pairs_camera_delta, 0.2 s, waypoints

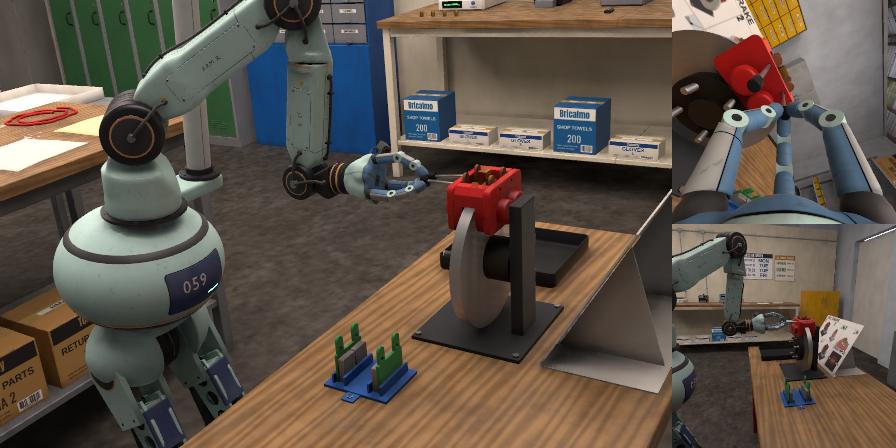R 153 -78 1463, 84 5 -54, -52 -24 -82, 7, tips 0 -10 146, 10 6 147, -10 6 146. Base. Camera 749, -10 -93 -36

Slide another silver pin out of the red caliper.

position x=-6 y=-1 z=+6 rotation rx=+0.0 ry=+0.1 rz=-0.1 grip=-7 thumb thumb_x=+0 thumb_y=+13 thumb_z=-7 index index_x=-19 index_y=-11 index_z=-13 middle middle_x=+17 middle_y=-10 middle_z=-12
